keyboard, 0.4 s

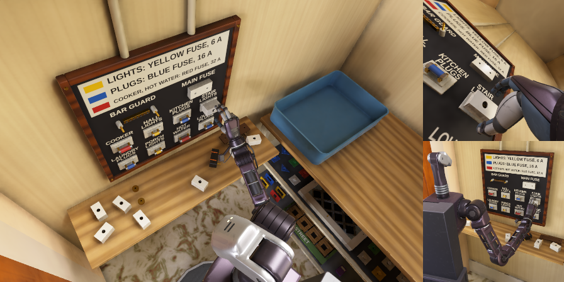R 92 830 676, -56 5 83, 0 -100 6, 62, tips 13 2 104, 20 76 105, 5 76 105, -8 34 51, -18 33 46. Base. Camera 1906, 7 83 55, 100 -8 0

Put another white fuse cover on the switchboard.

> d39 f46 w4 k18 e9 l5 x2 thumb 0 1 0 ring 0 0 4
